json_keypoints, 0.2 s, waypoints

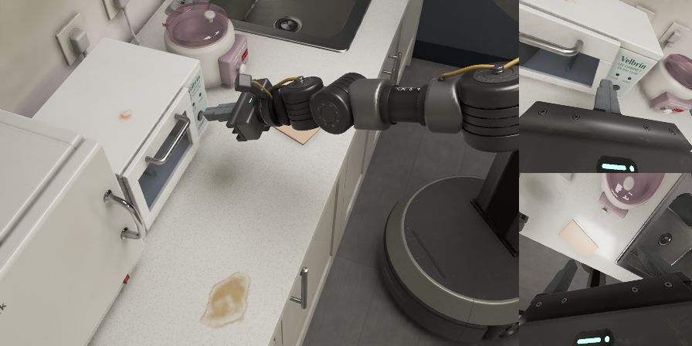R 571 -272 1199, 0 0 -100, 0 -100 0, 110. L 764 -91 1043, 66 -62 -42, -66 -75 8, 0. Camera 918 647 1800, -19 -59 -79, -93 37 -5
{"right": {"points": [571.4, -272.4, 1319.4, 571.2, -207.4, 1199.4, 571.3, -337.4, 1199.3]}, "left": {"points": [685.7, -16.0, 1093.7, 757.8, -98.5, 1043.7, 771.0, -83.5, 1042.1]}}

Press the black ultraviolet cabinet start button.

{"right": {"points": [571.8, -272.1, 1319.5, 571.6, -207.1, 1199.5, 571.7, -337.1, 1199.5]}, "left": {"points": [667.3, -27.1, 1059.2, 739.1, -109.3, 1008.5, 752.4, -94.3, 1006.8]}}
